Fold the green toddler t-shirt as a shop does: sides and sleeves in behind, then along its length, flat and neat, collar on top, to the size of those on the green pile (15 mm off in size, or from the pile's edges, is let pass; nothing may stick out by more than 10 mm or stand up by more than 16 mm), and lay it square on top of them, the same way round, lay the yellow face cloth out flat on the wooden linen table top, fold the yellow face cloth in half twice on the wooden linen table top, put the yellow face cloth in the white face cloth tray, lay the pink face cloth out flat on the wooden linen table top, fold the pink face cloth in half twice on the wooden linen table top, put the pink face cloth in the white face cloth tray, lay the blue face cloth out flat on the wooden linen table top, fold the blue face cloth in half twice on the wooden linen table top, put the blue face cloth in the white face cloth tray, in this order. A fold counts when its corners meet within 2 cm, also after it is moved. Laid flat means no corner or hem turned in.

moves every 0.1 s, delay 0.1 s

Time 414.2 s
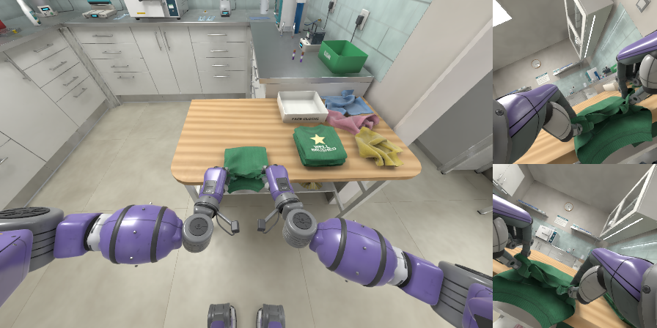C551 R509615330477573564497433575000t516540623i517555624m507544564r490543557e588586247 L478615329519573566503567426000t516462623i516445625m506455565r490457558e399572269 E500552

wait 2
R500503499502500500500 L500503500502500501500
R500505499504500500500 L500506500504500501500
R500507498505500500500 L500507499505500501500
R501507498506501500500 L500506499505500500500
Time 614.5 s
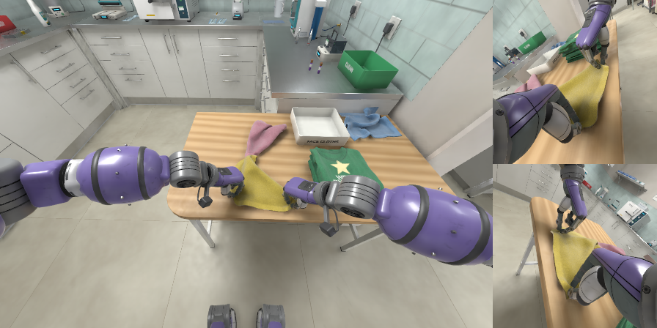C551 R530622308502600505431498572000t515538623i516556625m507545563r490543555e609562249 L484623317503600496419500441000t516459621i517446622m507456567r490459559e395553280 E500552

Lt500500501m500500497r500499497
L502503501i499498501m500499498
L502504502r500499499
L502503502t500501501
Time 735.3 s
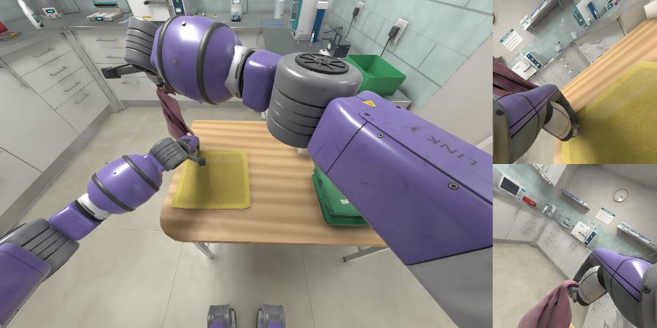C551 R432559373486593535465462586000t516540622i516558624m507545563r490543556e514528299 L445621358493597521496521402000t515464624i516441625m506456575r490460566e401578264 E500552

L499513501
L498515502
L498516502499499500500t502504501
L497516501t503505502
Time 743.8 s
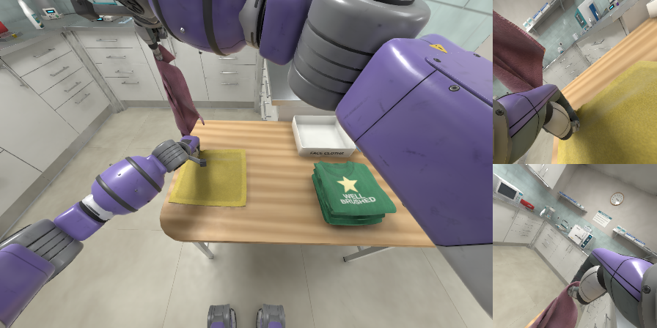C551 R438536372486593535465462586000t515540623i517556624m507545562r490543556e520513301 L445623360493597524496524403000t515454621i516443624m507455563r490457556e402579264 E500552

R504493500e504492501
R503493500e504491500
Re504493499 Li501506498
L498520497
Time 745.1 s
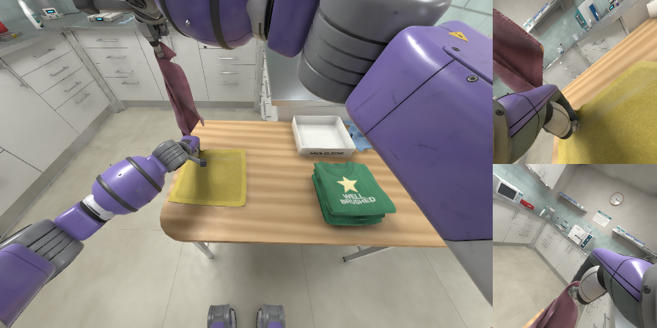C551 R439535372486593535465462586000t515539623i517555624m507545562r490543556e521511301 L445623361493597524496524403000t515454621i516443625m507455563r490457556e402579264 E500552

Li500502500m500501503r500501503
R500496501 Lm500501503r500501504
R501495501 Lt501503502i501506499r500500502
R502493501 Lm500499500
R502492501 Lt501505502i501504499m500499499r500499499
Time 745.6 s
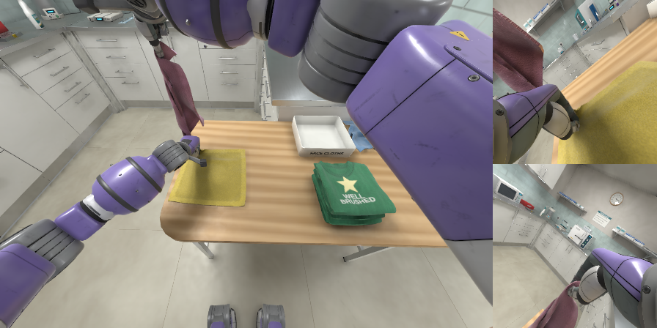C551 R439535372486593535465462586000t515539623i517555624m507545562r490543556e522511301 L445623361493597524496524403000t514454621i516442625m506456567r490459559e402580264 E500552

R501491500 Li501503499
R501491500 Lt501506502i500502499m500500502r500500501
R502490500t505534482 Lt501507503i500502500m500501503r500501502
R502490500 Lt501505502i500503499r500501503
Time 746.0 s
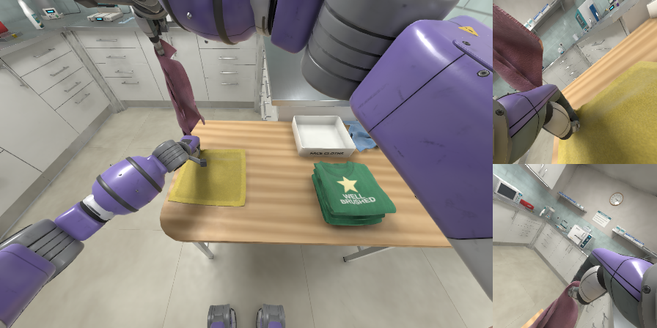C551 R440533371486593535465462586000t515539624i517555624m507545562r490543556e523510301 L445623361493597525496524403000t514454621i516442625m506456566r490458559e402580264 E500552

R502489500 Lt501503502i501506499m500500501r500500501
R502489500i506471483 Lt501504502i501505499m500499500
R502489500
R502489499t506535482i506471483 Lt501506502i500504499
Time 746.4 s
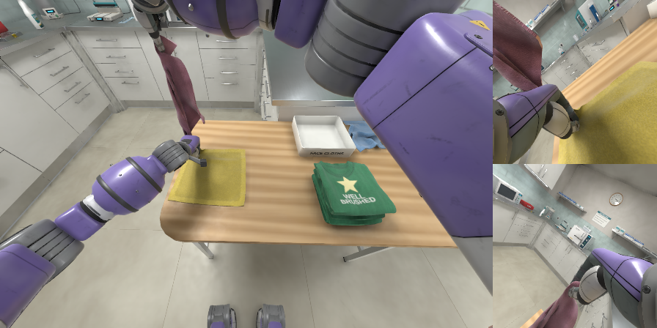C551 R441531371486593535465462586000t514539624i517554624m507545562r490543556e523509301 L445622361493597525496525403000t514454622i516441625m506456568r490459560e402580264 E500552

R502488499e502488497 Li500503499m500500501e503504499
R502488500i506471483e502486497 Lt501507502m500500502r500501501
R503487500i506471483e502485497 L498522495i500502500r500501502
R503487499i506471483 Lm500500503
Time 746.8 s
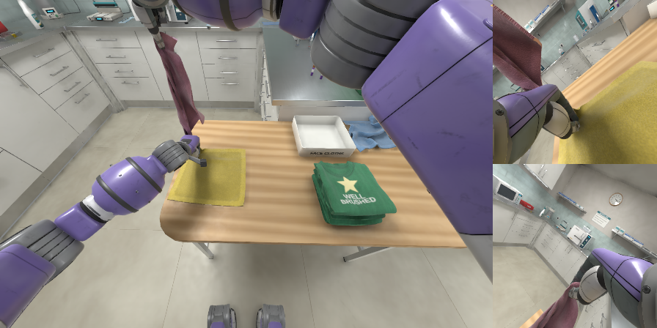C551 R442529370486593535465463586000t513538624i517554624m507545562r490543556e524507300 L445622361493596526496525403000t514455622i516440625m506457568r490459561e402580264 E500552

R502489499t507536481 Lt502506502i501505499m500500502
R502489499t507537481 Lt502507503m500500501
R502488499i506471482 Li501504499
R502487499
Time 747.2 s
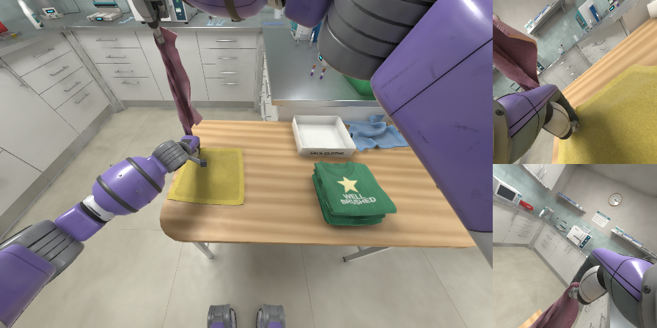C551 R443527370486593535465463586000t513538624i517553624m507545562r490543556e525504300 L445622361493596525496525403000t513454621i516440626m506457570r490460562e402580264 E500552

R502487499 Lt502508503
Ri506470482 Li500504499r500500501
Lt502509503m500499501
L498521495i500503499
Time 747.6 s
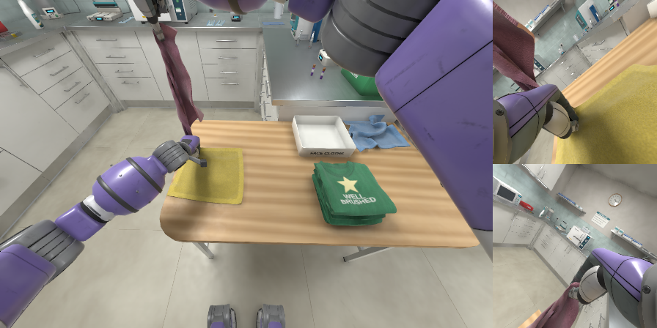C551 R443525370486593535465463586000t513538624i517554624m507545562r490543556e526504300 L445622361493596525496525403000t513453621i515439626m506457570r490460562e402580264 E500552

Lm500500502r500500501
Li501504499
Lt502507503i501507499m500500501
Lt502504502i501509498m501499498r500499498
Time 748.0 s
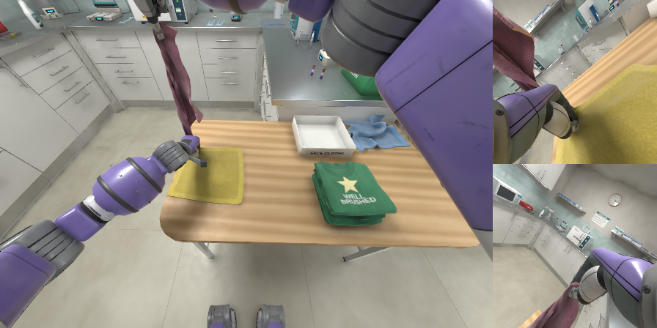C551 R443525370486593535465462586000t513538624i517553624m507545562r490543556e526504300 L445623361493596525496525403000t513453621i515438625m506457571r490460563e402580264 E500552

Lm501500497
Lt502506502i501507498r500500497
L498521495t502508503i501506499m500499498r500500498
Lm500499499r500499500
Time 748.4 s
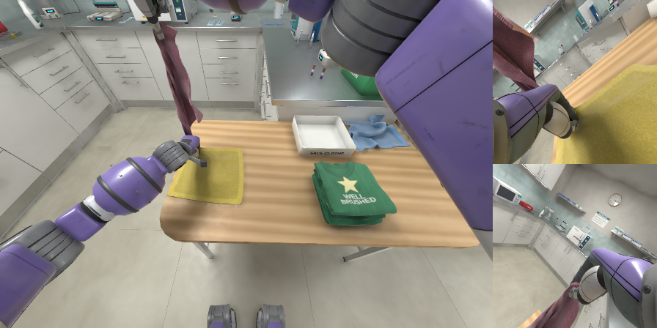C551 R443525370486593535465462586000t513538624i517553624m507545562r490543556e526504299 L445623361493596526496525403000t513453621i515439626m506457569r490459560e402580264 E500552

L498521495t502508503i501505499m500500501r500500501
Lt502509503i501504499r500500502
Lm500500502r500500502
Lm500500502r500500502
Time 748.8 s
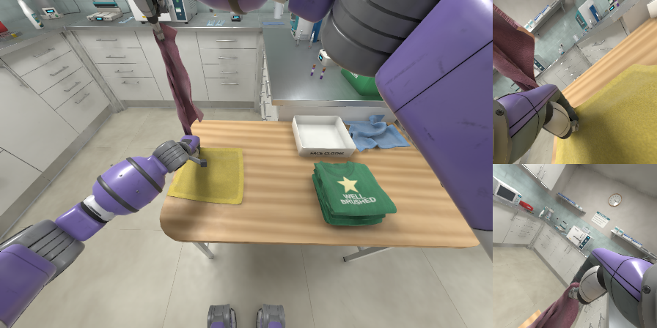C551 R443525370486593535465462586000t513538624i517553624m507545562r490543556e526504300 L445623361493596526496525403000t513453621i515439626m506457569r490459561e402580264 E500552

Lm500500502r500500502
Li500504499m500500502r500500502
R501494500t507535483i506473484
R502499502t506531486i505476487
R502505505500501500500t506528488i504479489 Lt502508503i501505499
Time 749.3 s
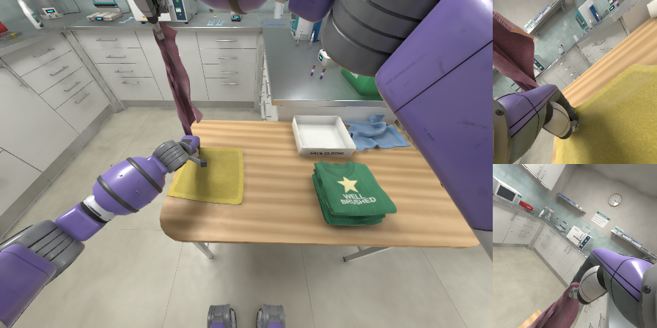C551 R443525370486593535465462586000t512538624i517553624m507545562r490543556e526504300 L445623361493596526496525403000t513453621i515439626m506457571r490460563e402580264 E500552

R503511507t505526490i503481491 Li501506499m500499500
R503515507500501500500t505524491i503483492 Lt502507503i501507499m500499499r500500499
R504520509500501500500t504523491i502483492 L498521496
R504524510500502500500t504521492i498484493 Lt502508503
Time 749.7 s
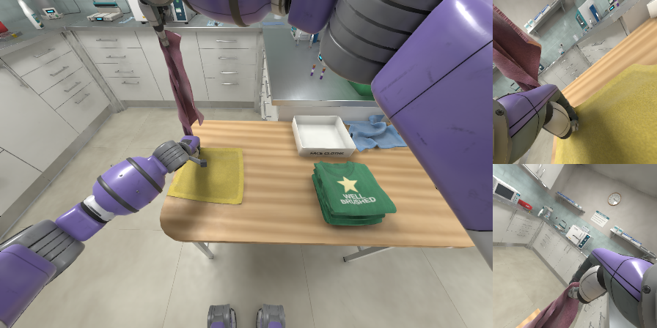C551 R445531372486592536466462586000t513540624i524554625m507545562r490543556e527508301 L445623361493597525496525403000t513452620i515438626m506457570r490460563e402580264 E500552

R504527511499502500500t505517493i494486493 Lt502509503i501506498
R504528512i496487494 Li501505499
R504529513499501500500e501512502 L498522496t502509504m500500501r500500501
R504528512500502500500t511515495
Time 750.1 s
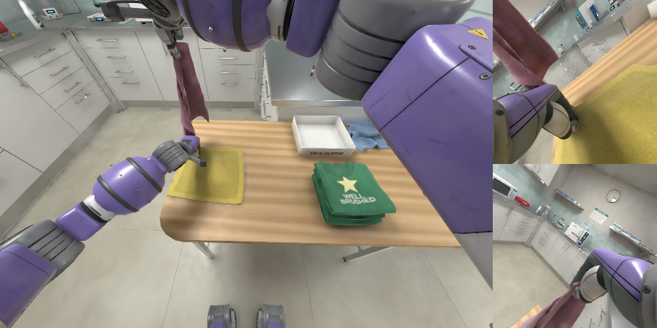C551 R446539376487593536468462587000t506543622i516554625m507545562r490543556e527512302 L445623361494597525496525403000t513452620i515439626m506456570r490460562e402580265 E500552

R503528511 Lt502507503i501506498
R503527511500501499500 Lt502508503r500499500
R503525511499501499500 Lt502509503i501505499
R502522510499501500500
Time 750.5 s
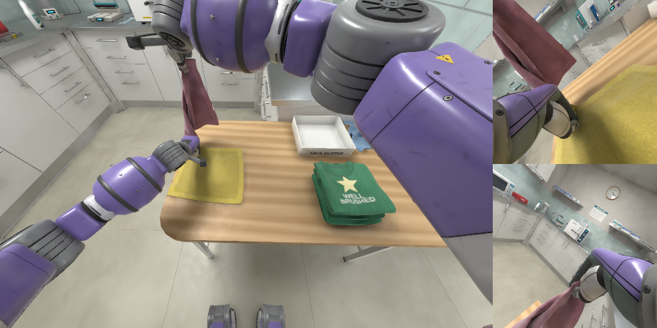C551 R448550380488592536470462587000t507543623i519554625m507545562r490543556e527517303 L445623361494597525496525403000t513452620i515438626m506457571r490460563e402580265 E500552

R502518509500501500500 Lt502507503i501508499m500500499
R502515508500501500500 Lt502506503i501508498m500500498r500500499
R501509506500501500500 Lt502507503i501507498r500500498
Lt502508503i501506498
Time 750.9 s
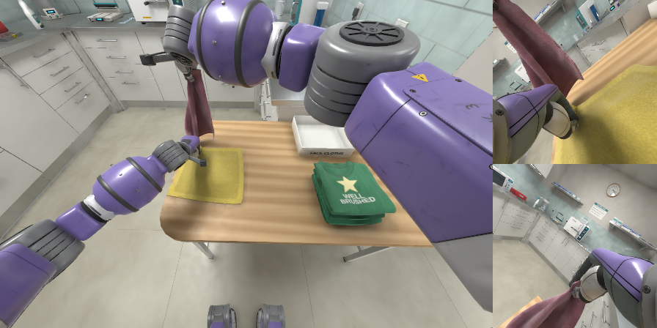C551 R449557383488593536471462588000t507543623i519554625m507545562r490543556e526522303 L445623361494597525496525403000t513452620i515439626m506456570r490459563e402580265 E500552

Ri500486494 Li501505499r499500500
Lt502509503m500500501r500500501
Li501506499
Lt502508504
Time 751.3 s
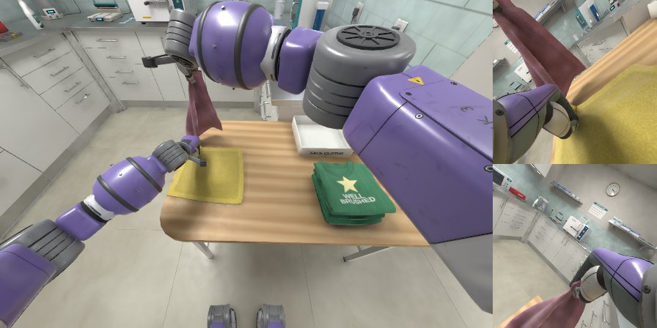C551 R450558383488593536472462588000t506543622i517554625m507545562r490543556e525522303 L445623361494597525496525403000t513452620i515439626m506456570r490459562e402580265 E500552

R499502503
R498502504 Lt502507503i501506499
Lt502509503i501506499
Li501505499
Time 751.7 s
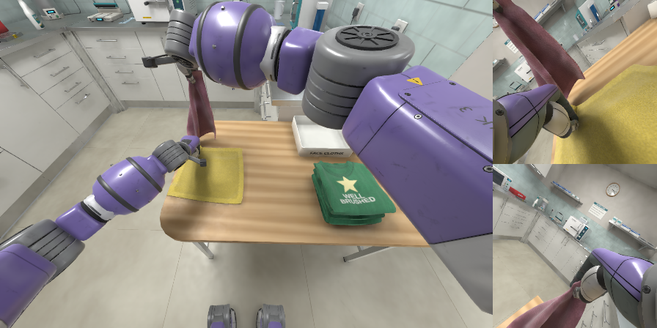C551 R449558384488593536472462588000t506543622i517554625m507545562r490543556e525523303 L445623361494597525496525403000t513452621i515438626m506456570r490459562e402580265 E500552

Lm500500501r500500501
Lt502509504
Lm500500501r500501501
Lm500500501r500501501
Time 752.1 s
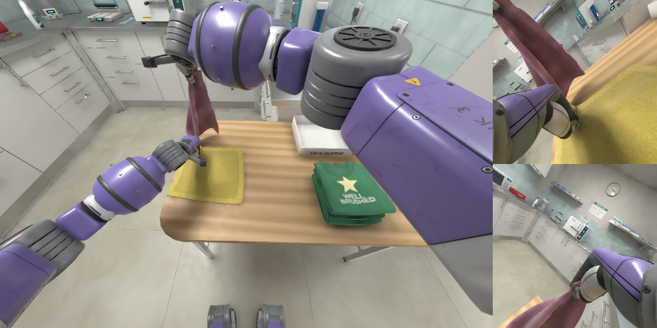C551 R449558384488593536472462588000t506543622i517554625m507545562r490543556e525523303 L445623361494597525496525403000t513452620i515439626m506456571r490459563e402580265 E500552

L498521496t502510503i501504499
L499516495m500500501r500500501
L499510495m500500501
L500504494m500500501
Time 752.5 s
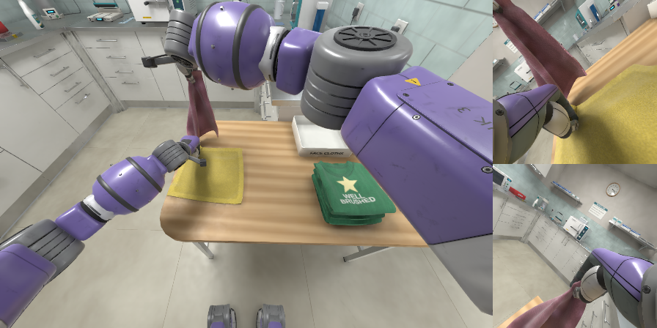C551 R449558384488593536472462588000t506543622i517554625m507545562r490543556e525522303 L445623361494597524497524403000t513452620i515438626m506456572r490460564e402580264 E500552

L500499492r500500501
L500494490t501509503m500500501
L500491488t501510503i500499500m500500502r500500501
L500489483i499498500r500500501
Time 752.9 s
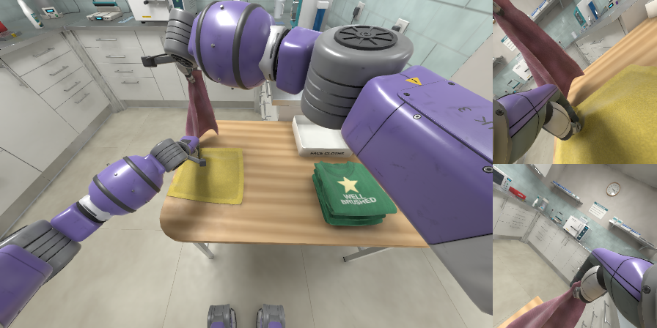C551 R449558384488593536472462588000t506543622i517554625m507545562r490543556e525522302 L445621357493597521497521402000t515459623i516442625m506457573r490460565e401579263 E500552

L499490479t500506500i499496500
L498491480499501500500t500504500
L497494482499503499500t500504500
L496495484498505497500
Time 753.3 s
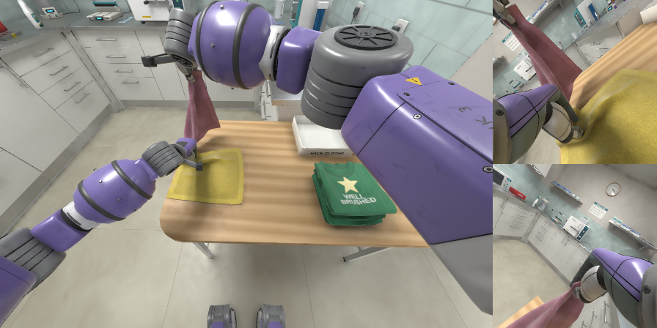C551 R449558384488593536472462588000t506543622i517554625m507545562r490543556e525522303 L444617349494598521496521402005t515467624i515439625m506456574r490460566e395577258 E500552

L496497486497507496500t500502500i500498500e482486491
R500501500 L496496488497508496500
L495496488497508496500t500502500i500498500
L494496488497508496500
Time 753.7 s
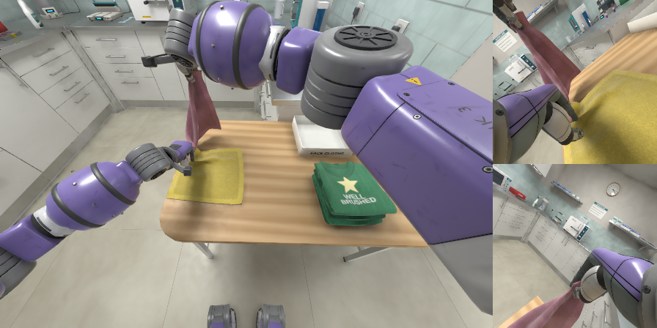C551 R449558384488593536472462588000t506543622i517554625m507545562r490543556e525522303 L443615343500598518487518402008t515470624i516437625m506456574r490460566e388571254 E500552

L493497488496508495500t500502500i499498500
L493497489496508495500
L493498490497508496500t500502500i500498500
L493498491497508496500
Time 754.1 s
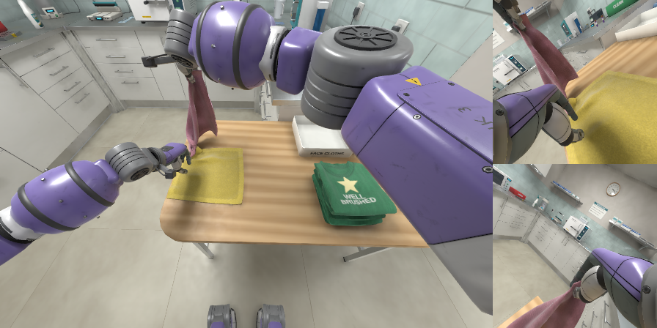C551 R449558384488593536472462588000t506543622i517554625m507545562r490543556e525522303 L441613338508599513477514404011t515472624i515436625m506456574r490460566e382565251 E500552

L492498492497508496500i500498500
L491498494497508496500t500501500
L491499495497507496500t500502500i499498500
L491499496497506496500
